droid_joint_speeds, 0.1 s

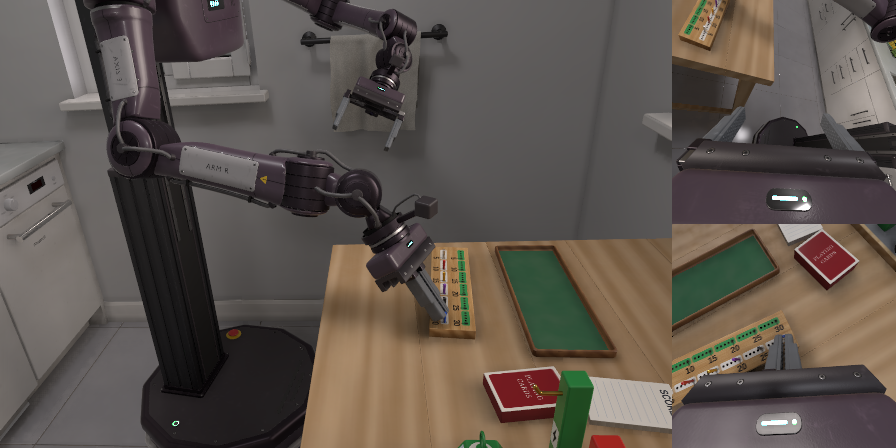R joints 5 20 2 79 -12 -49 32, 591 -390 35, 57 -17 -80, -30 -95 -1, 3. L joints 51 47 -69 98 -62 20 -124, 402 41 173, -24 -75 -62, -91 -5 40, 110. Torso joints 834. Camera 619 -1030 489, -23 87 -44, 97 23 -6

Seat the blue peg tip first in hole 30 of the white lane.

[0.02, 0.00, -0.04, -0.13, 0.05, 0.10, -0.02, 1.00, 0.01, -0.02, -0.01, -0.04, -0.01, 0.01, -0.01, 0.00, -0.001]
